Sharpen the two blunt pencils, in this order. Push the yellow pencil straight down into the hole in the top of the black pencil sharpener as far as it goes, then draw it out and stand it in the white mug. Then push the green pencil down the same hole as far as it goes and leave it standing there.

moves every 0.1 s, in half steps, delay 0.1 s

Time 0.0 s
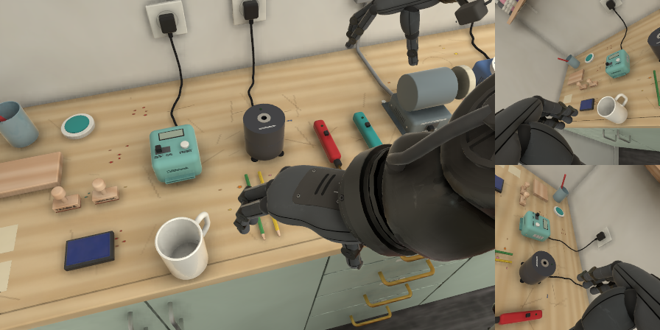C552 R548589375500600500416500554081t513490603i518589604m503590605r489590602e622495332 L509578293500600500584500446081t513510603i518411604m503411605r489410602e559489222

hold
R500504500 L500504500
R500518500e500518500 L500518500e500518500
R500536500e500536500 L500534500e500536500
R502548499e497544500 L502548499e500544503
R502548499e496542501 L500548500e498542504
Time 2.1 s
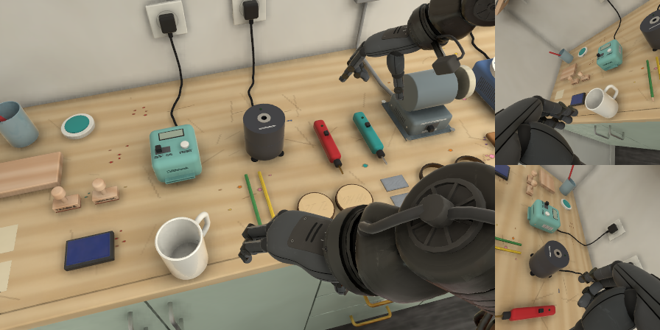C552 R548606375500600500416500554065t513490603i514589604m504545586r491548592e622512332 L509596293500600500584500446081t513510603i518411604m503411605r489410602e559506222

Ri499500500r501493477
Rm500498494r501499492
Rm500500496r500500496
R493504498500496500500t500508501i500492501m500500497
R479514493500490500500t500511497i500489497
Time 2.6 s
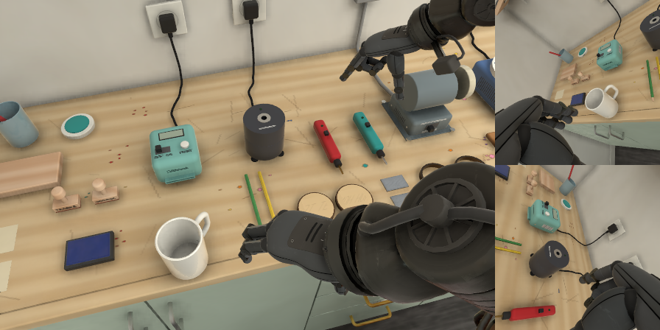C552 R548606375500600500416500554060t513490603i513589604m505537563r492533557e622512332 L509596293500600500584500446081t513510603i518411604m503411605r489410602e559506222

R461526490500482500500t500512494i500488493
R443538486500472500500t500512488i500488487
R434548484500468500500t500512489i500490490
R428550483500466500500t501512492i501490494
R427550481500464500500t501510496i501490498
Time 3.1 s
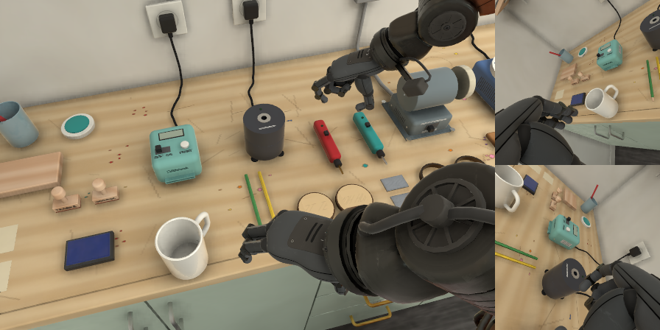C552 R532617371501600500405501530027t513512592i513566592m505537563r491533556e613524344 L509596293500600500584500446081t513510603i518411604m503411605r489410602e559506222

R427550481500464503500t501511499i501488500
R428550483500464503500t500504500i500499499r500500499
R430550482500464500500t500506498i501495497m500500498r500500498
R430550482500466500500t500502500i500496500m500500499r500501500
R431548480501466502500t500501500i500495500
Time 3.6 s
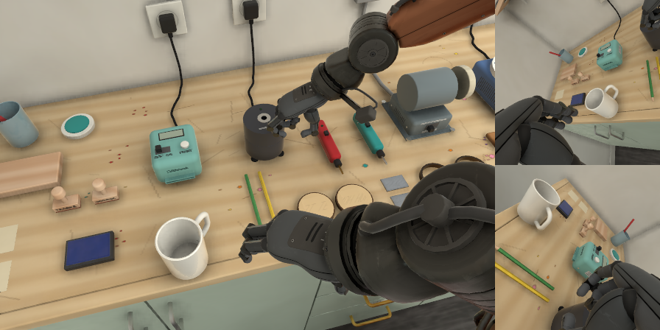C552 R512632367501600500400501496011t514522590i515556590m505537561r491534555e602549357 L509596293500600500584500446081t513510603i518411604m503411605r489410602e559506222

R441540483501470502500t501506498i502489497m500500498r500501498
R459530489500480500500t501502500i500499500m500500501r500499500
R474518493498488501500t501505499i501495499m499500500r500500499
Rt500499501i499505502m500500502r500500501
Rt500499501r500500501
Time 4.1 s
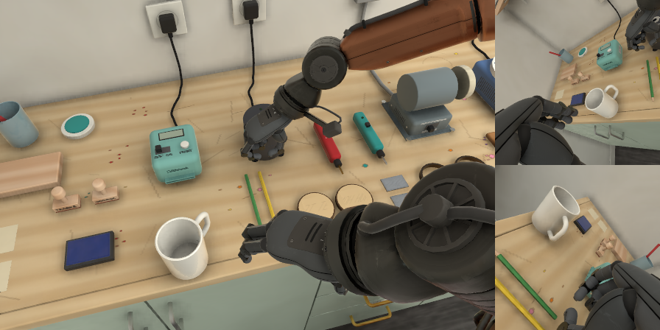C552 R502639364500600499402500478004t515526589i516550590m505536561r491534554e595563358 L509596293500600500584500446081t513510603i518411604m503411605r489410602e559506222

R500500500
hold
hold
R502520499
R504544499
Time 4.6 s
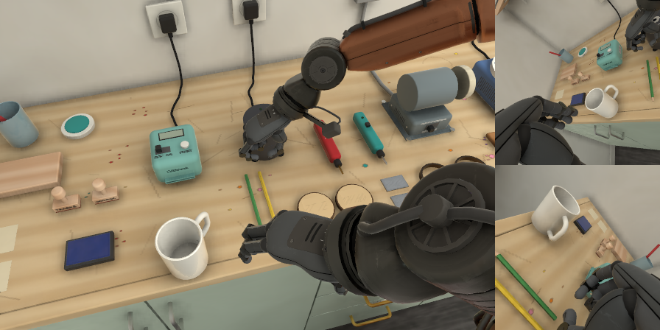C552 R501639364500600500402500479008t515525590i515554591m505536562r491534556e594564358 L509596293500600500584500446081t513510603i518411604m503411605r489410602e559506222

R507568499
R506582498
R503576498502502499500
R502558499
R502542499501500502500
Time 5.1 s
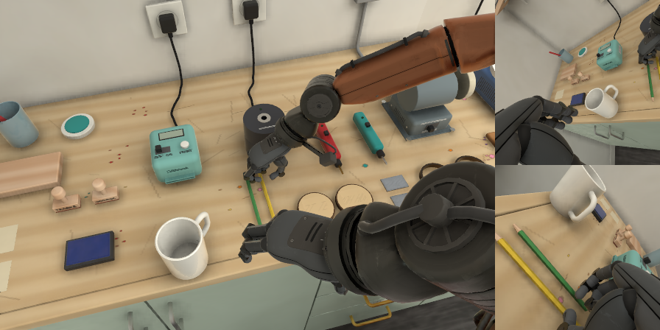C552 R503658364501600500402501479008t515525590i515554591m505536562r491534556e592575358 L509596293500600500584500446081t513510603i518411604m503411605r489410602e559506222

R502530499
R500514500
hold
hold
hold
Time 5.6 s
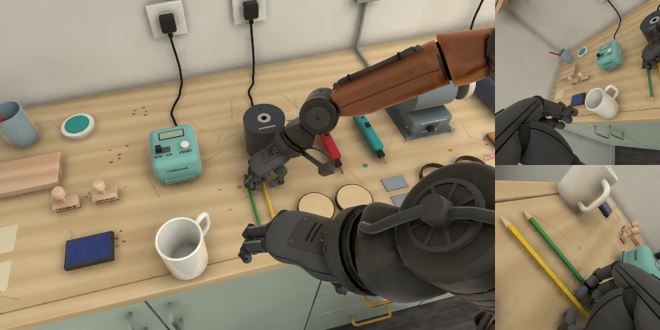C552 R503664364500600500402500479008t515525590i515554591m505536562r491534556e591580358 L509596293500600500584500446081t513510603i518411604m503411605r489410602e559506222

hold
hold
hold
R500502500
R500506500
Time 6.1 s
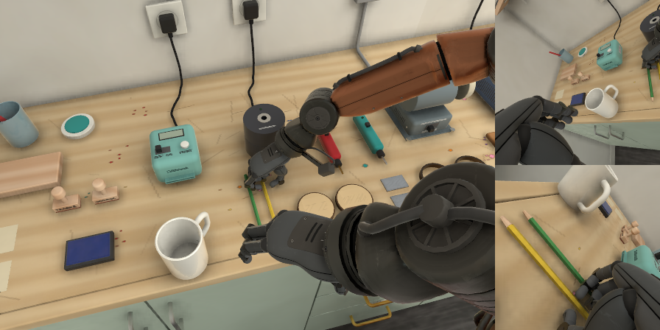C552 R503664364500600500402500479008t515525590i515554591m505536562r491534556e591580358 L509596293500600500584500446081t513510603i518411604m503411605r489410602e559506222

hold
Ri500500501
hold
hold
hold
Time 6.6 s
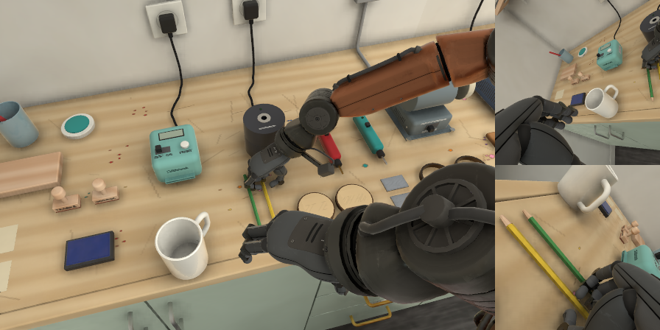C552 R503664364500600500402500479008t515525590i515554591m505536562r491534556e591580358 L509596293500600500584500446081t513510603i518411604m503411605r489410602e559506222

Rt500505500i500496501
hold
Ri500496500
Ri501496500
Rt500502500i501496500
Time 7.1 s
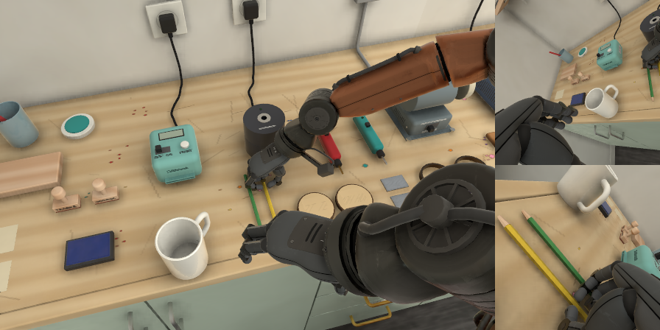C552 R503664364500600500402500479001t515529590i515549591m505536562r491534556e591580358 L509596293500600500584500446081t513510603i518411604m503411605r489410602e559506222

Ri501496501
Rt500498500i500501500
Rt500501499i500499499m500500499r500500499
Rt500503498i500498498m500500497r500500497
hold
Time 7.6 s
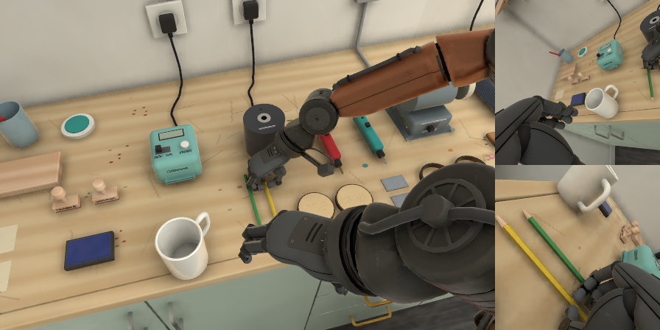C552 R503664364500600500402500479000t515530590i516547591m505537562r491534555e591580358 L509596293500600500584500446081t513510603i518411604m503411605r489410602e559506222

Rm500500497
Ri500497500m500500497r500500498
Rr500500498
Rm500500497r500500498
Rr500500498
Rm500500498r500499499
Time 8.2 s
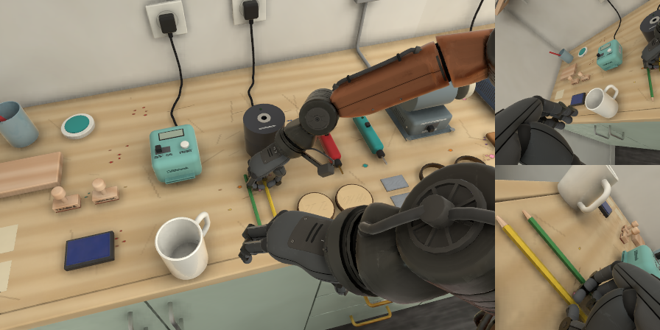C552 R503664364500600500402500479000t515530589i516547591m506537556r491534551e591580358 L509596293500600500584500446081t513510603i518411604m503411605r489410602e559506222

hold
hold
hold
Rr500499501
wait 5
R503490500
R503476500
R500454500r500499500
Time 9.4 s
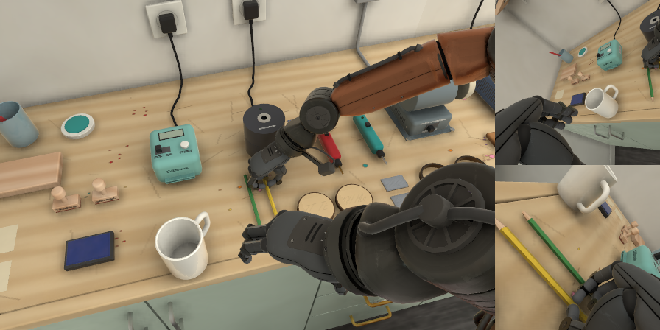C552 R503663364500600500402500479000t515531589i516546591m506537555r491532551e591579358 L509596293500600500584500446081t513510603i518411604m503411605r489410602e559506222

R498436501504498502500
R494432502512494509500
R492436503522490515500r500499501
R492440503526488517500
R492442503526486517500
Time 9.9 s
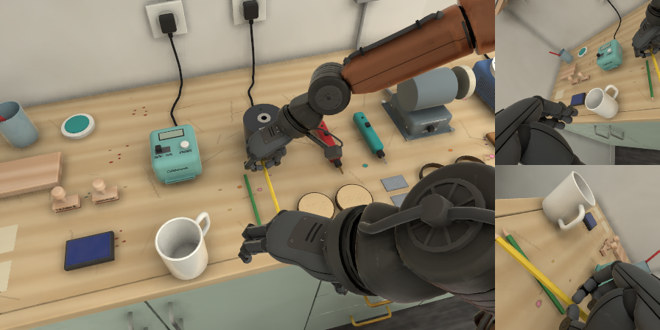C552 R501647365492599512404495474000t515531589i516546591m506537555r492531551e594566358 L509596293500600500584500446081t513510603i518411604m503411605r489410602e559506222

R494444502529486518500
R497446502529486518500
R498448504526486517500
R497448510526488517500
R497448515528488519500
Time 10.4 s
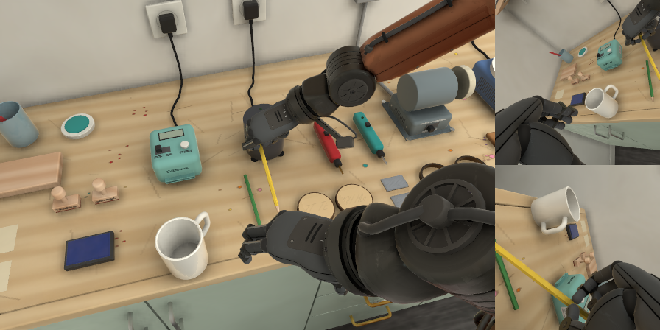C552 R499631367472589535410488459000t515531589i516546591m506537555r492530552e597551354 L509596293500600500584500446081t513510603i518411604m503411605r489410602e559506222

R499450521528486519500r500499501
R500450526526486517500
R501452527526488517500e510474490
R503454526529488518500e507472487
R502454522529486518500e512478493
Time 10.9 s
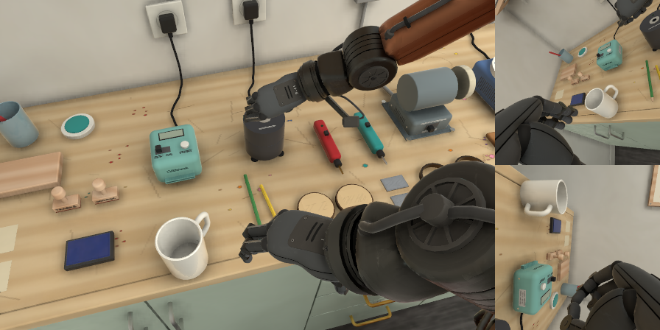C552 R499617374453571552418486445000t515532589i516545590m506537555r492529553e600541351 L509596293500600500584500446081t513510603i518411604m503411605r489410602e559506222

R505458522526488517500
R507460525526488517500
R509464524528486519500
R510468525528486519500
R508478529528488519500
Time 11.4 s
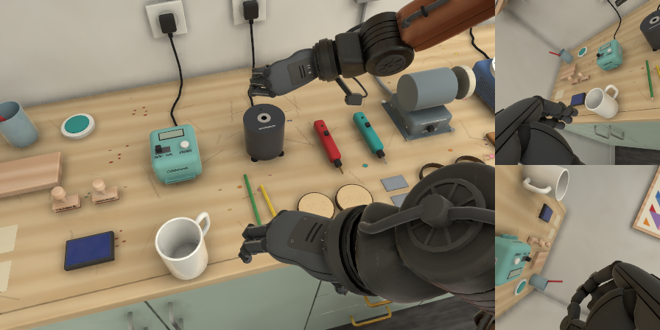C552 R500605380435546561428490431000t515532589i516545590m506537555r492529553e603537351 L509596293500600500584500446081t513510603i518411604m503411605r489410602e559506222

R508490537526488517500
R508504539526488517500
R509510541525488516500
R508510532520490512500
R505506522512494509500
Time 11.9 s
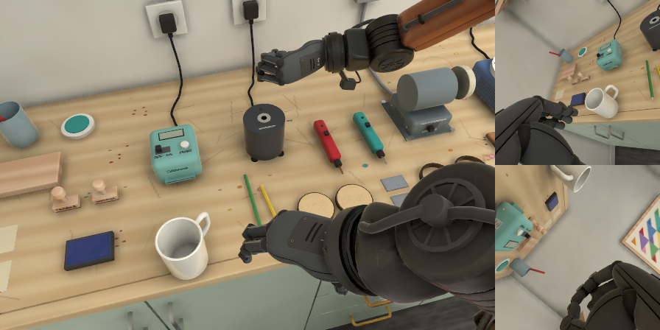C552 R502604391422518561438498421000t515532589i516545590m506537555r492529553e605545356 L509596293500600500584500446081t513510603i518411604m503411605r489410602e559506222

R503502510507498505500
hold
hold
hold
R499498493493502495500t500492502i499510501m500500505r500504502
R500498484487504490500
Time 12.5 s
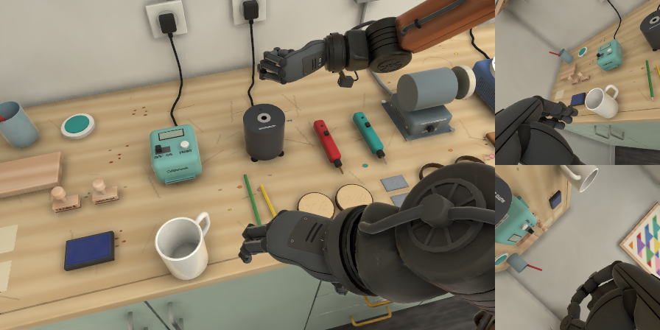C552 R502604393422515560439499421000t515532589i516545590m506537555r492529553e605546357 L509596293500600500584500446081t513510603i518411604m503411605r489410602e559506222

R501496476482508486500
R501494472476510483500m500500504r500502501
R501494469474512480500r500501501
R501496469473512478500
R501494469471510479500
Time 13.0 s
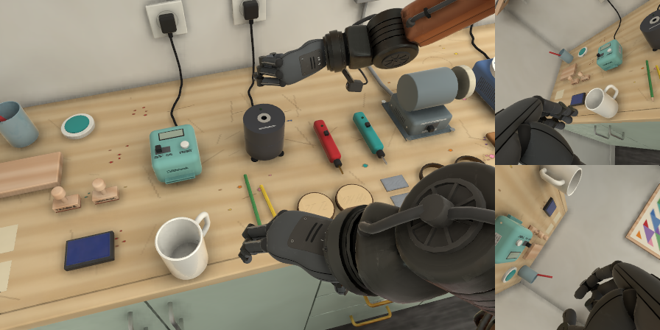C552 R502604386430537561432493427008t515525590i515554591m506536562r492534555e606539353 L509596293500600500584500446081t513510603i518411604m503411605r489410602e559506222

R501494472471512479500
R499496470471512479500
R500498467471510479500
R502504470473512478500
R501512472474512480500
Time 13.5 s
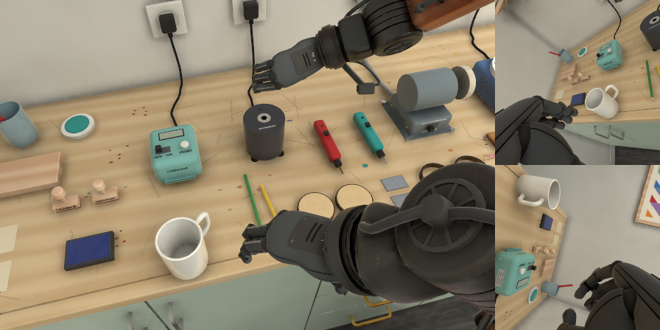C552 R503604377448568552422489438008t515525590i515555591m506536563r492534555e606533349 L509596293500600500584500446081t513510603i518411604m503411605r489410602e559506222

R498524471472512481500
R499534470471512480500
R501542469470512478500
R501548472471514479500
R501554472471514479500
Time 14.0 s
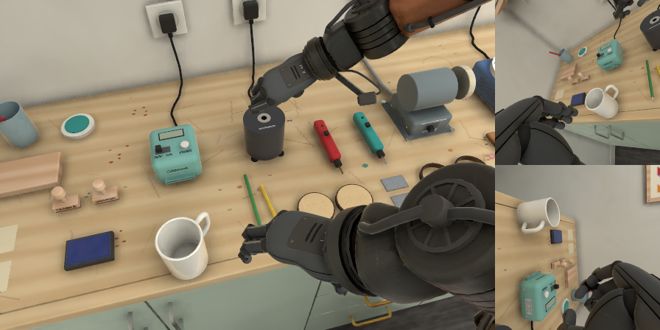C552 R503612369466586538415489449008t515525590i515555591m506536563r492534555e596531340 L509596293500600500584500446081t513510603i518411604m503411605r489410602e559506222

R501554472471512479500
R499554470471512479500
R501554472471512479500
R500552474474512480500
R499548476475510481500
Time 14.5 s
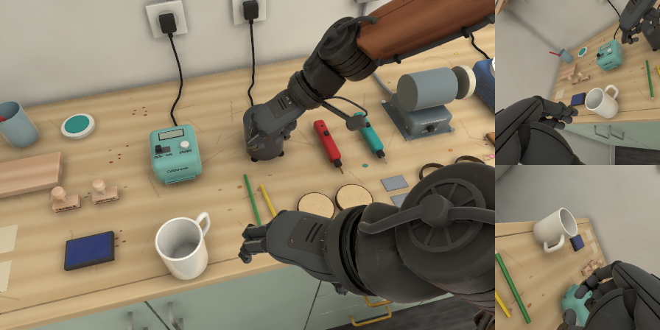C552 R504628361488598515408495461008t515525590i515555591m506536563r492534555e583538333 L509596293500600500584500446081t513510603i518411604m503411605r489410602e559506222

R500538480480508485500
R502526486487506490500
R501512492
R500502497
hold
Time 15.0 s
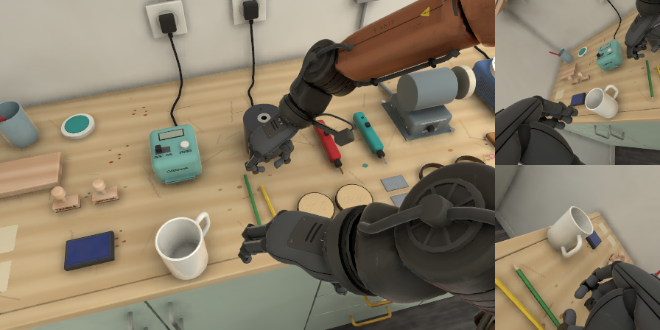C552 R504637356500600500405500468008t515525590i515555591m506536563r492534555e577545331 L509596293500600500584500446081t513510603i518411604m503411605r489410602e559506222

hold
R500522500
R502550499
R502574499498502501500
R503586498e493556526
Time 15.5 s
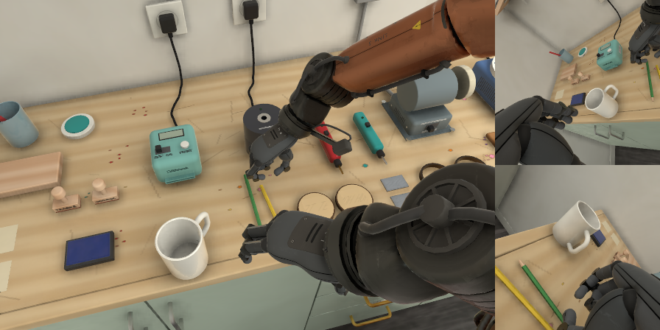C552 R504644355500600500405500468008t515525590i515555591m506536563r492534555e576548332 L509596293500600500584500446081t513510603i518411604m503411605r489410602e559506222

R503580498500500500500e493558523
R502566499e494550515
R499546498e495538509
R499530498
R500516500
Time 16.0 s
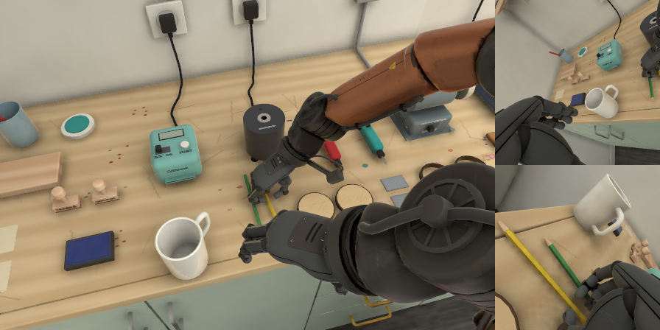C552 R504663355500600500405500469008t515525590i515555591m506536563r492534555e573562337 L509596293500600500584500446081t513510603i518411604m503411605r489410602e559506221

hold
hold
hold
hold
Ri499500501
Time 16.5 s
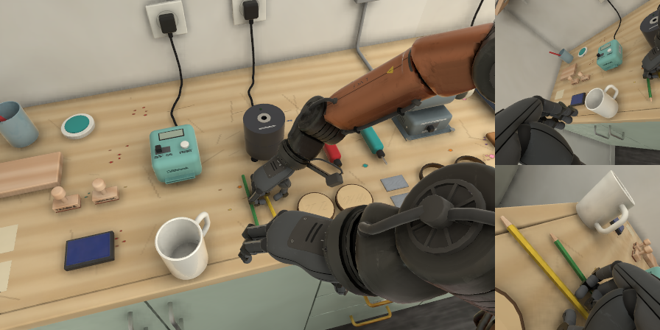C552 R504664355500600500405500469008t515525590i515554591m506536563r492534555e573564337 L509596293500600500584500446081t513510603i518411604m503411605r489410602e559507221

hold
hold
hold
R500504500
R500506500
R503506500
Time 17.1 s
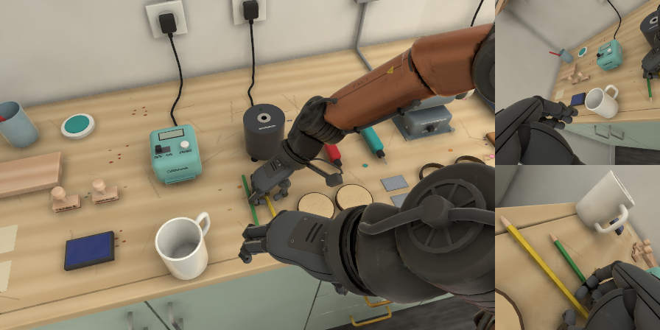C552 R504664355500600500405500469008t515524590i515554591m506536563r492534555e573564337 L509596293500600500584500446081t513510603i518411604m503411605r489410602e559507221

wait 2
Rt499505500i500496501
Rt500505500
Ri501495500
Ri500495500
hold
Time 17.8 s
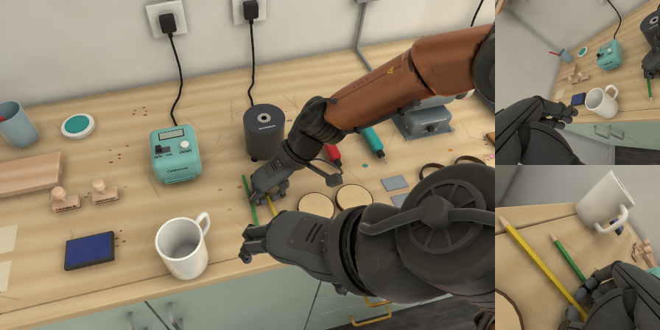C552 R504664355500600500405500469001t515529590i515549591m506536563r492534555e573564337 L509596293500600500584500446081t513510603i518411604m503411605r489410602e559507221

Rt500502500i500496501
Rt500498500i500500501
Rt500501499i500499499m500500499r500500499
Rt500502498i500498498m500500497r500500497
Rt501504499i501497499
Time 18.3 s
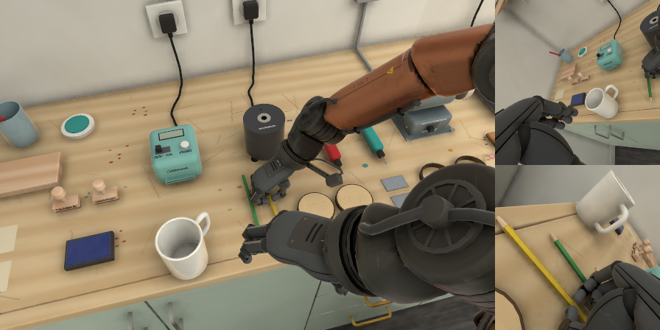C552 R504664355500600500405500469000t515529590i516547590m506536561r492534554e573564337 L509596293500600500584500446081t513510603i518411604m503411605r489410602e559507221

Rm500500497
Rm500500497r500500498
Rt500503499r500500498
Ri500497499m500500498r500499500
Rr500499499
hold
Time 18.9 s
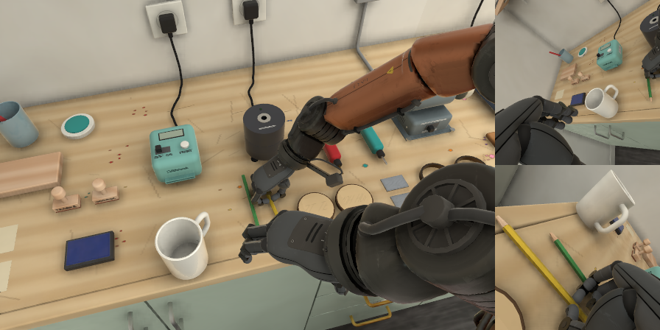C552 R504664355500600500405500469000t515530590i516546591m506536557r492533551e573564337 L509596293500600500584500446081t513510603i518411604m503411605r489410602e559507221

Rr500499499
hold
Rr500499500
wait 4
R500492500
R500476500
R500452500r500499501
R500438500504498502500
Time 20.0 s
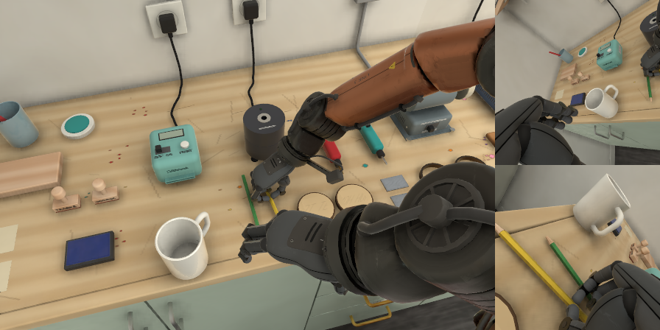C552 R504659355500600500405500469000t515531590i516546591m506536557r492532551e574560336 L509596293500600500584500446081t513510603i518411604m503411605r489410602e559507221

R495434504513494510500
R493436508521490517500
R492440506523488520500r500499501
R494444505526488520500
R495444504526486520500e551468539
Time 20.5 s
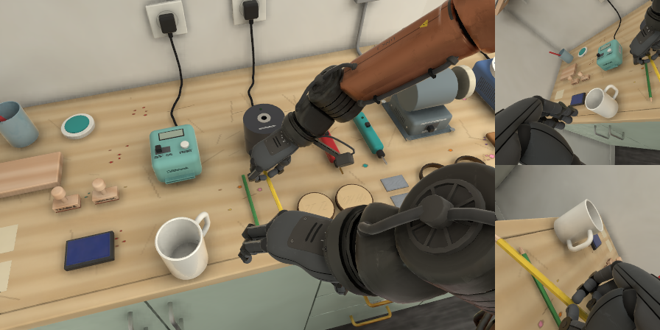C552 R502642357484597518409493460000t515531590i516546591m506536557r492530552e582546338 L509596293500600500584500446081t513510603i518411604m503411605r489410602e559507221

R495446504525486521500e560480550
R496450508523488520500e561494554
R497454512522488518500e565512560
R498456517521488517500e549506540
R499460521520488515500e522486505
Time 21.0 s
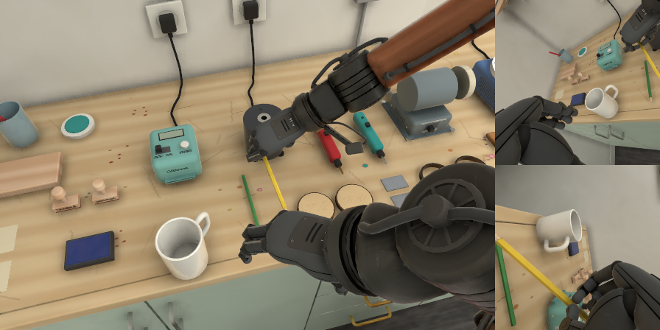C552 R501629360466588534415488448000t515531590i516546591m506536557r492530552e595545350 L509596293500600500584500446081t513510603i518411604m503411605r489410602e559506222

R496462521520488515500
R497460528522490518500
R499456537523488520500
R500452538525486521500
R501454537526486520500
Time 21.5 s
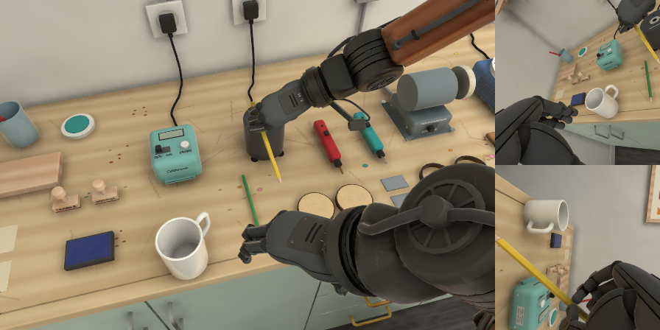C552 R499617368449572546424486437000t515531590i516546591m506536557r492530552e600540350 L509596293500600500584500446081t513510603i518411604m503411605r489410602e559506222

R503456536527488522500
R504460535527488522500
R506462536525488521500
R506466536525486521500
R505478539526486520500
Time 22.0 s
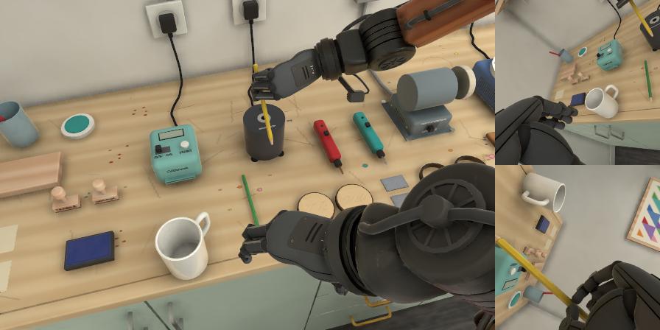C552 R500605379430547554435489425000t515531590i516546591m506536557r492530552e604538351 L509596293500600500584500446081t513510603i518411604m503411605r489410602e559506222

R507490541526488520500
R509500544525488521500
R508508542523488520500
R506510536518490516500
R504508525513494510500
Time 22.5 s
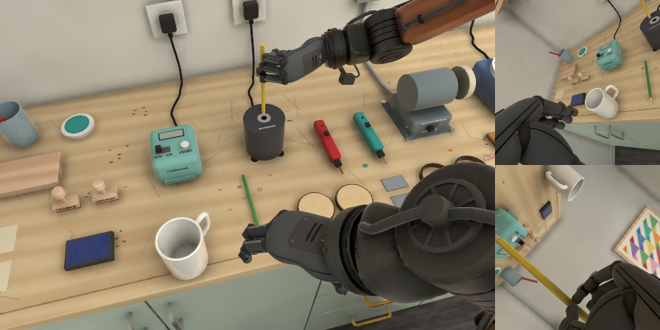C552 R501603390418520553446497416000t515531590i516546591m506536557r492530552e605545357 L509596293500600500584500446081t513510603i518411604m503411605r489410602e559506222

R503504510507496505500
R502500503
hold
hold
R502512499500500497500
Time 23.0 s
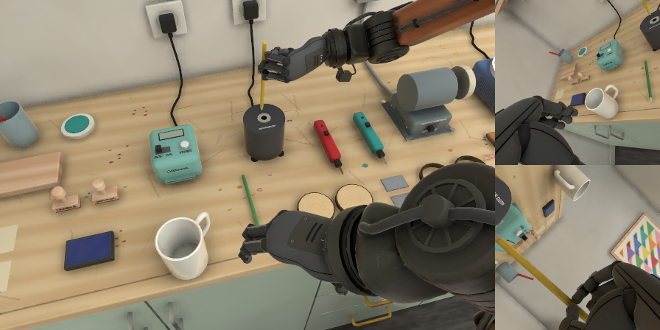C552 R502604392415515551448499415000t515531590i516546591m506536557r492530552e605549359 L509596293500600500584500446081t513510603i518411604m503411605r489410602e559506222

R500522497498500494500
R500524497
R502520499500500497500
R502518499
R500516500
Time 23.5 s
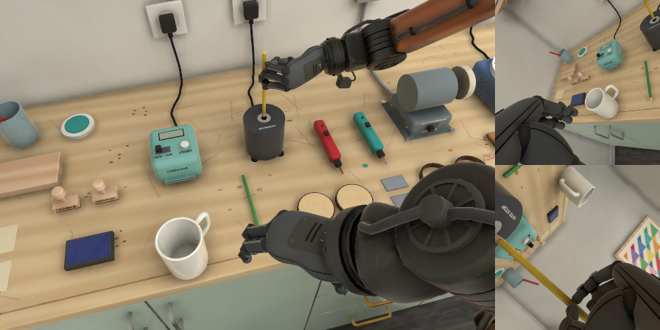C552 R502610392416518551448500415000t515531590i516546591m506536557r492530552e604551359 L509596293500600500584500446081t513510603i518411604m503411605r489410602e559506222

R500510500
hold
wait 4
R502502499
R500504497
R499508498
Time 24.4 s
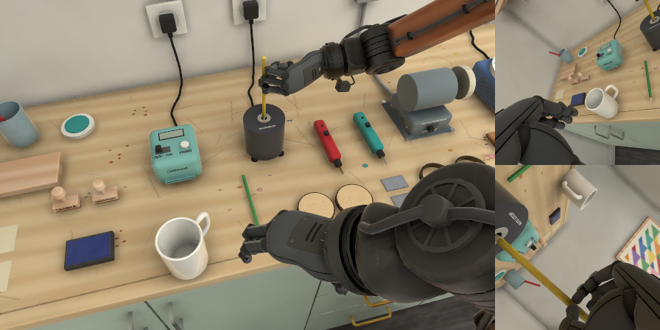C552 R502612392416518551448500415000t515531590i516546591m506536557r492530552e604553359 L509596293500600500584500446081t513510603i518411604m503411605r489410602e559506222

R500512500
R501516502
R500520500
R502524499
R502524499
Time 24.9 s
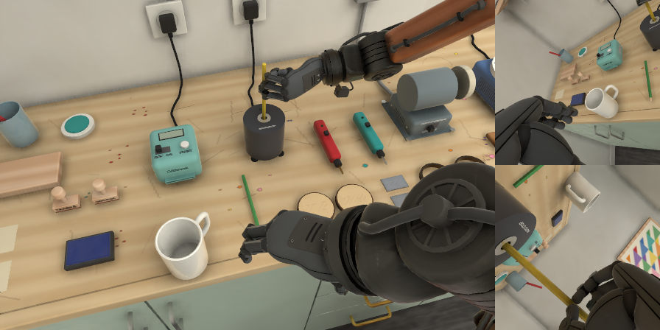C552 R502616392416518551448500415000t515531590i516546591m506536557r492530552e603556360 L509596293500600500584500446081t513510603i518411604m503411605r489410602e559506222

R500520500
R500514500
R500508500
R500504500
hold
